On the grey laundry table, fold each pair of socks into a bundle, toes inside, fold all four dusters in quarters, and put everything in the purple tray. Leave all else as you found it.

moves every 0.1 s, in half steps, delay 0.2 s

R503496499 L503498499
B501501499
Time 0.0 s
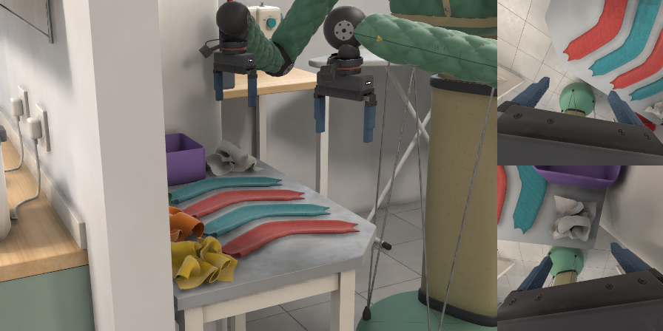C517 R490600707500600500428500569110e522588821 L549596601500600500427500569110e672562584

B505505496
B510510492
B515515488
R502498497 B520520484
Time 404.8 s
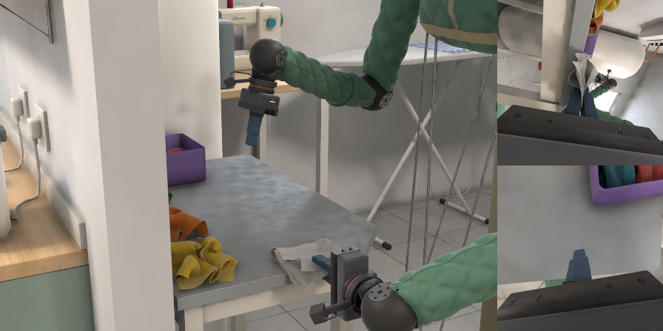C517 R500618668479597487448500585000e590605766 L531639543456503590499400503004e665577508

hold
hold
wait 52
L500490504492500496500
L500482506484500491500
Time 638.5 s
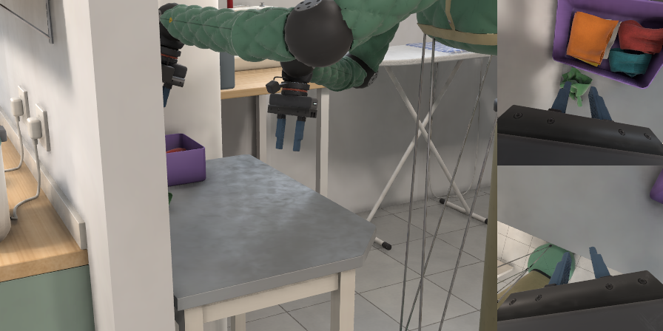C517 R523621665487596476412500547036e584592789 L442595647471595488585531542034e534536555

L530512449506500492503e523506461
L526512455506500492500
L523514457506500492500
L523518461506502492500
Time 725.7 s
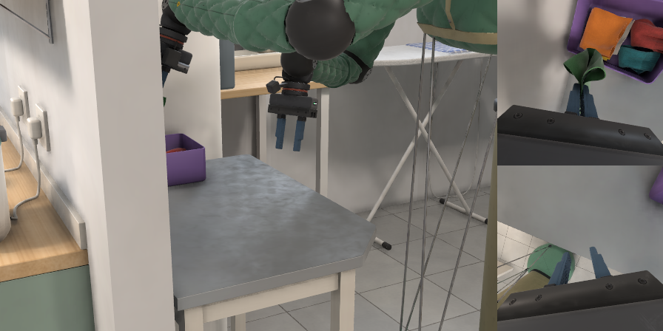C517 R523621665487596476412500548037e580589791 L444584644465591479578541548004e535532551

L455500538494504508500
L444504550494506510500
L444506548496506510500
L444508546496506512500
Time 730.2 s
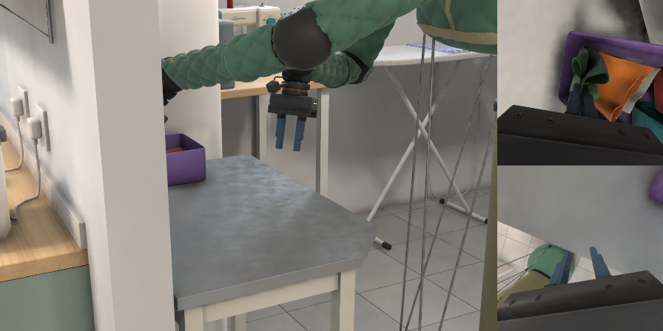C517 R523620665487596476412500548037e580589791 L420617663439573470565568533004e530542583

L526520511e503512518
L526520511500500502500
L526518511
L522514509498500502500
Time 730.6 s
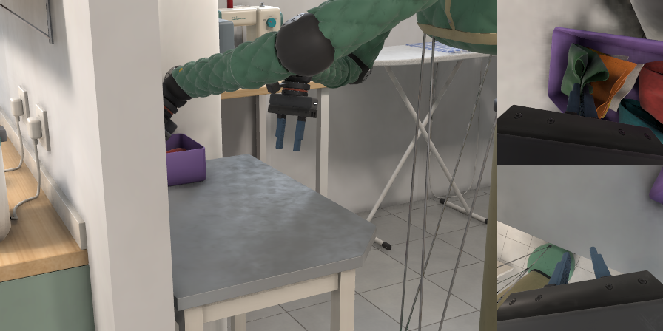C517 R523621665487596476412500548037e580589791 L425622665438572469564570532004e531545584

L518510505498500504500
L510504502
hold
hold
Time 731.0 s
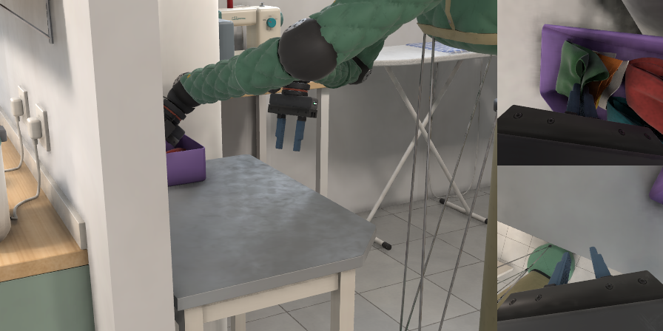C517 R523620665487596476412500548037e580589791 L429626667436570468563571531004e532548585

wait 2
L502496498500500500510
L502494498500500500506
hold
L504496500
L504496500500500500510
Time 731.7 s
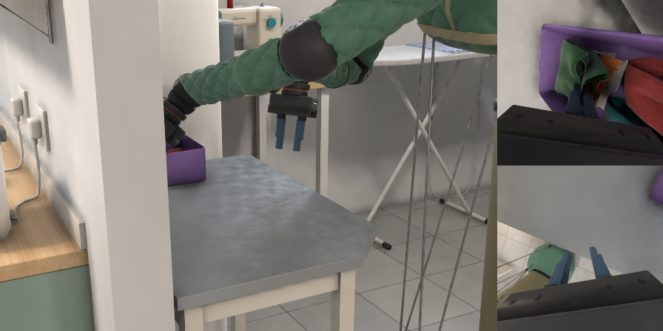C517 R523620665487596476412500548037e580589791 L429626667436570468563571531004e533548585

hold
hold
L504496498
hold
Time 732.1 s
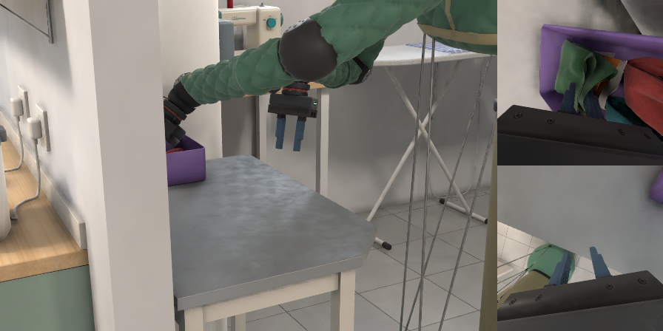C517 R523620665487596476412500548037e580589791 L429625667437571468563571531020e533548585

L506494500
L512492502
L518490507
L522488509
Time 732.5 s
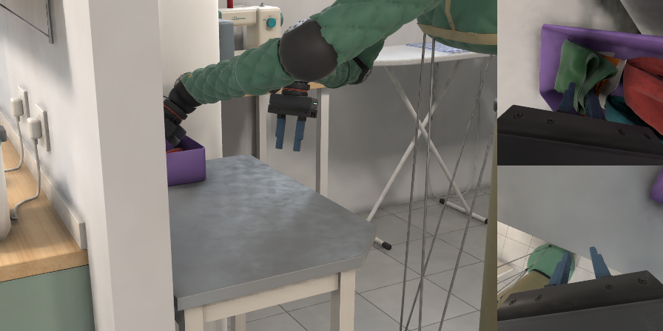C517 R523621665487596476412500548037e580589791 L429625667437571468563571531020e533548585

L524486511
L524484509
L522482507
L516482505e496492504
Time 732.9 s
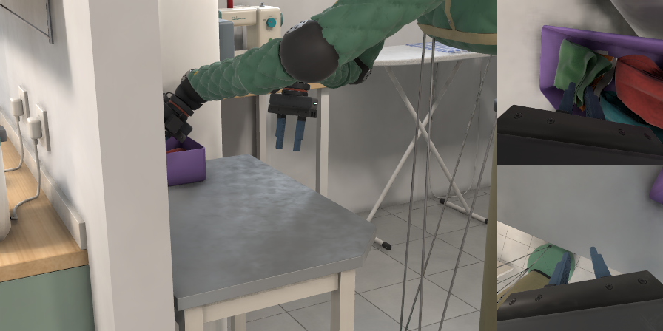C517 R523620665487596476412500548037e580589791 L434623670436570468563571531020e533548584

L512478502502500498500
L506474500502500494503
L504470498504500492500
L506468500504500492500
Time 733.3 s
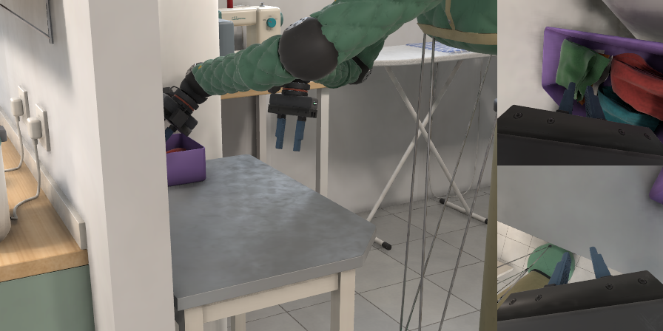C517 R523621665487596476412500548037e580589791 L436619671437571469564570532020e532547582

L506464500504500494500
L504464500502500494500
L502462500502500492500
L504462498504500492508
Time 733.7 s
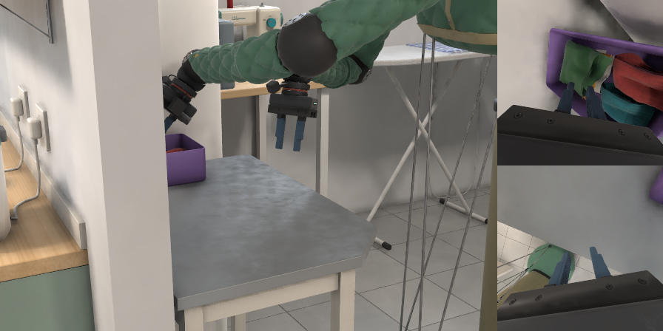C517 R523620665487596476412500548037e580589791 L437613671441576471568566534023e532545580

L504460490506500490500
L505458480508500486506e493480484
L507456470509500482500
L507454462509500482507
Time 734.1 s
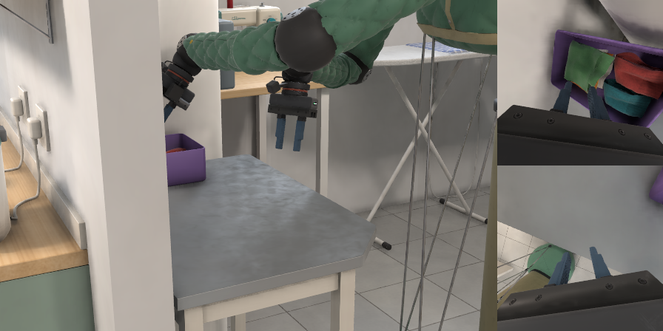C517 R523621665487596476412500548037e580589791 L437605670447580474572559536037e531542577

L508458456509500484500
L508458454509500484506
L507466462509500482500
L507474472507500484500
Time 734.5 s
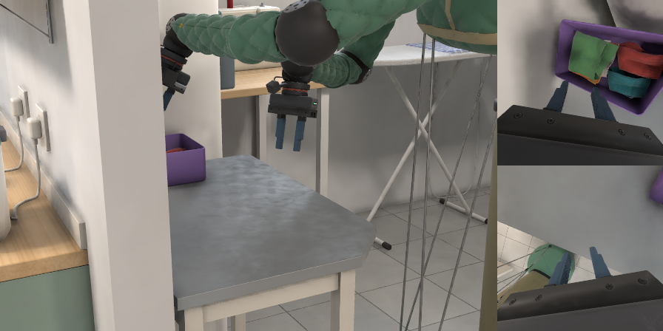C517 R523620665487596476412500548037e580589791 L438597662457588479579547539050e531538569

L505484482504500490500
L504492494502500496500
hold
hold
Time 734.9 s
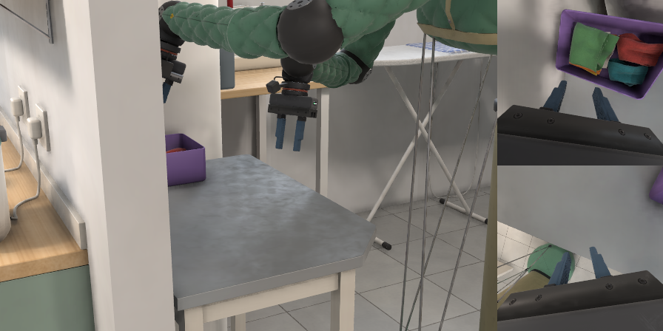C517 R523620665487596476412500548037e580589791 L439592657466593484583538541050e531536563

R502496500500500500504 L514496486502494498503
R504494500500502500507 L527494475504490498506
R504492498 L537492467506488498500
R504492498500502500507 L541490461506486498503
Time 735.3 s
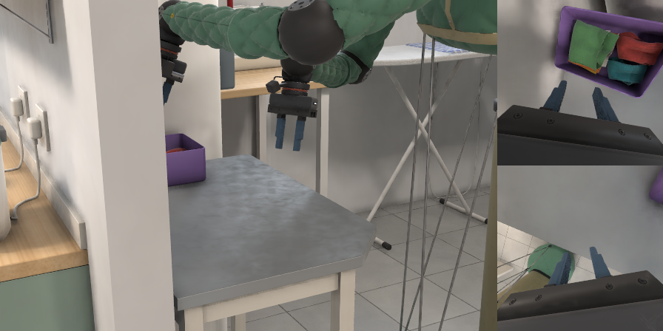C517 R523620665487596476412500548037e580589791 L440592655467593483582537544050e532536562

R504492500 L546490458504486496500e519506463
R504490500500502500503 L547490458504488496503
R504490502 L550488456504488496500
R504490502500502500503 L554490452506488496500
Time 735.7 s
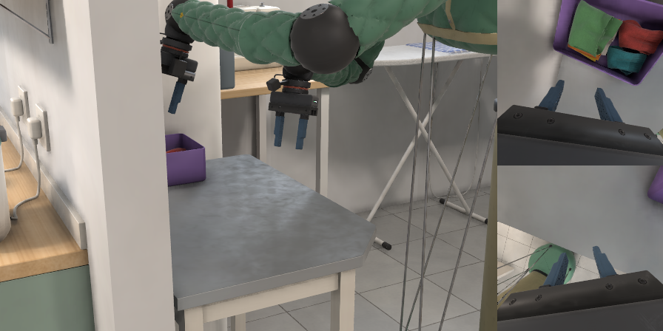C517 R523619665486596476413500549051e580589792 L449591647470594484578533553062e537539553

R504490500 L556490450506488496500
R504490500500500500503 L556490450506488498505
R504488500 L556490450504488498500
R504488500502502502504 L556494454504488496503
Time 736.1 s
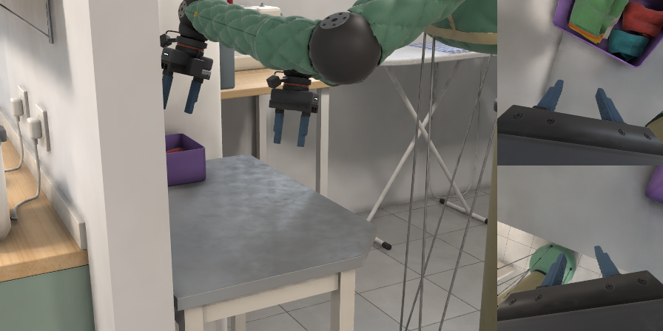C517 R523617666486596476413500550057e580589792 L460589637474595486574529561067e544541542

R504488502 L554494456506486496500e533508457
R504490502500502500503 L554496456506486496500
R504488500 L555498458506486496500
R504488500500502500503 L559498460506484498505
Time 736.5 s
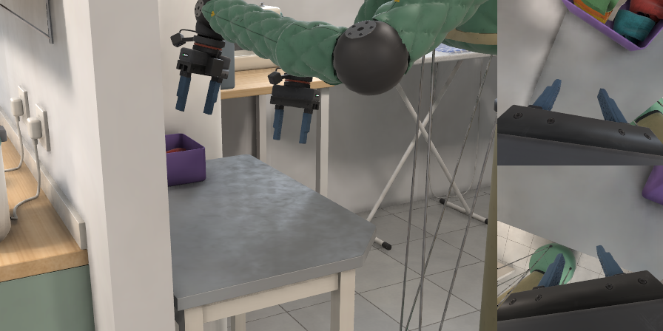C517 R524615666485596477414499551064e580589792 L471588627477596487568526569070e552544530

R506488500 L559498460506482498500
R506488502500502500504 L561500458508482498500
R504488502 L564500456508482498500
R504490500500502500503 L566502456506482498504
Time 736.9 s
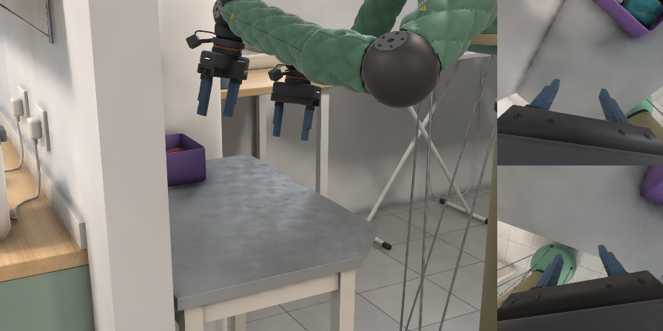C517 R525613666485596477414500552071e580589792 L484588619480597489559521578075e562547521

R504490500 L567502458506484498500
R504490500500500500503 L569502460508484498500e560504456
R504490502 L567500460508482498500
R504490500500502500504 L567502460508482498505
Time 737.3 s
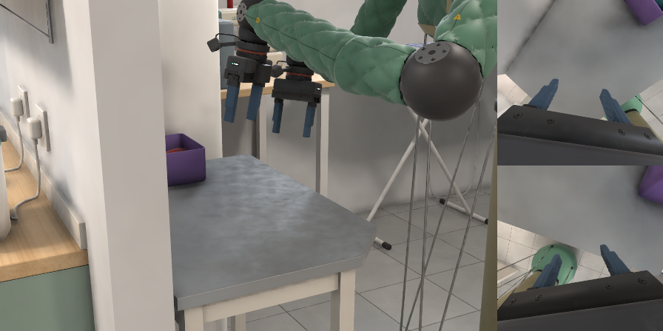C517 R525611667485596477415500553077e580588793 L498589610482598492549516586079e575550511

R504490500 L563502462508482498500
R504490500500502500503 L561502462508482498500
R504492502 L557502468506482498500
R504492502500502500503 L553502470506482498504
